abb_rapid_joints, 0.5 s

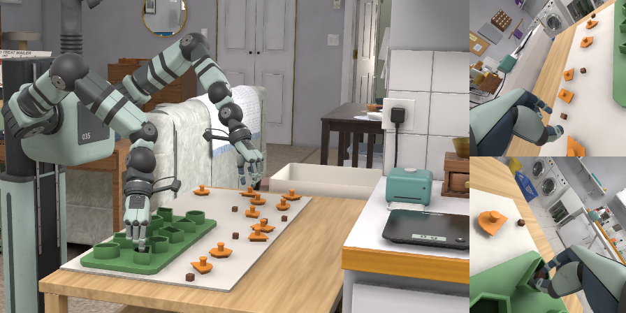R joints 125 23 22 92 57 2 31, 556 -371 813, 0 0 -100, 48 -88 0, 4, tips 13 26 104, 14 48 105, 5 38 53, -8 36 47. L joints 132 15 30 98 18 -3 -29, 589 92 879, 0 0 -100, -92 38 0, 16, tips 12 -20 104, 12 -59 105, 5 -37 62, -9 -34 55. Torso joints 627. Base. Camera 1435 -1621 1305, -45 87 -18, 89 46 2
T_ROB_R: MoveAbsJ [124.6,22.6,22.1,92.5,57.4,2.1,31.0], vmax, fine, tool0;
T_ROB_R: g_MoveTo 4.2;
T_ROB_R: Set_thumb [13.0,26.1,104.3];
T_ROB_R: Set_index [14.1,48.0,105.4];
T_ROB_R: Set_middle [5.4,37.8,52.8];
T_ROB_R: Set_ring [-8.2,35.5,46.9];
T_ROB_L: MoveAbsJ [132.5,14.7,30.4,97.6,18.5,-3.0,-28.6], vmax, fine, tool0;
T_ROB_L: g_MoveTo 15.8;
T_ROB_L: Set_thumb [12.4,-19.7,104.1];
T_ROB_L: Set_index [12.4,-59.3,105.4];
T_ROB_L: Set_middle [5.2,-36.9,62.2];
T_ROB_L: Set_ring [-8.7,-33.6,55.2];
Set_torso [627.1];
Set_base [0.0,0.0,0.0];

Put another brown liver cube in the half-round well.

T_ROB_R: MoveAbsJ [123.5,20.1,22.1,91.8,59.7,2.5,33.1], vmax, fine, tool0;
T_ROB_R: g_MoveTo 4.9;
T_ROB_R: Set_thumb [13.0,25.4,104.1];
T_ROB_R: Set_index [14.7,48.4,105.4];
T_ROB_R: Set_middle [5.4,37.8,52.6];
T_ROB_R: Set_ring [-8.2,35.2,46.8];
T_ROB_L: MoveAbsJ [132.5,14.7,30.4,97.5,18.5,-3.0,-28.5], vmax, fine, tool0;
T_ROB_L: g_MoveTo 16.1;
T_ROB_L: Set_thumb [12.6,-19.6,104.0];
T_ROB_L: Set_index [12.3,-59.0,105.4];
T_ROB_L: Set_middle [5.0,-37.2,62.1];
T_ROB_L: Set_ring [-8.7,-33.6,55.3];
Set_base [0.0,-0.1,0.0];
